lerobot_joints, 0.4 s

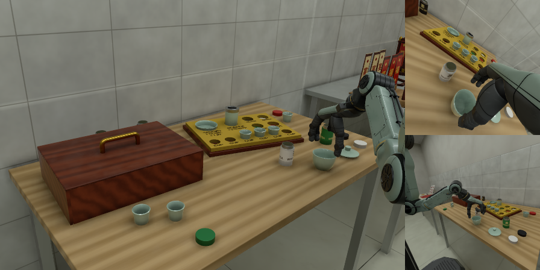R joints 52 -13 127 18 -80 -27, 374 -248 87, 2 -1 -100, 92 -39 3, 95, tips 19 -1 148, 31 113 150, 8 113 150, -14 48 80. Torso joints 697. Base. Camera -96 771 555, 66 -64 -40, -69 -72 3
{"j1.pos": 52.3, "j2.pos": -12.5, "j3.pos": 127.0, "j4.pos": 18.2, "j5.pos": -80.4, "j6.pos": -27.0, "grip.pos": 83, "thumb_x.pos": 19.4, "thumb_y.pos": -1.0, "thumb_z.pos": 148.3, "index_x.pos": 30.6, "index_y.pos": 113.1, "index_z.pos": 149.6, "middle_x.pos": 7.9, "middle_y.pos": 113.4, "middle_z.pos": 150.0, "ring_x.pos": -13.7, "ring_y.pos": 48.0, "ring_z.pos": 79.6, "t1.pos": 697.4, "forward.pos": 0.0, "left.pos": 0.0, "turn_left.pos": 0.0}

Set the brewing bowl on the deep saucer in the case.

{"j1.pos": 52.7, "j2.pos": -13.0, "j3.pos": 126.0, "j4.pos": 18.2, "j5.pos": -79.4, "j6.pos": -27.9, "grip.pos": 82, "thumb_x.pos": 19.2, "thumb_y.pos": -1.7, "thumb_z.pos": 148.4, "index_x.pos": 30.3, "index_y.pos": 113.7, "index_z.pos": 149.6, "middle_x.pos": 7.8, "middle_y.pos": 113.2, "middle_z.pos": 150.0, "ring_x.pos": -13.7, "ring_y.pos": 48.6, "ring_z.pos": 79.1, "t1.pos": 697.4, "forward.pos": 0.1, "left.pos": 0.0, "turn_left.pos": 0.0}
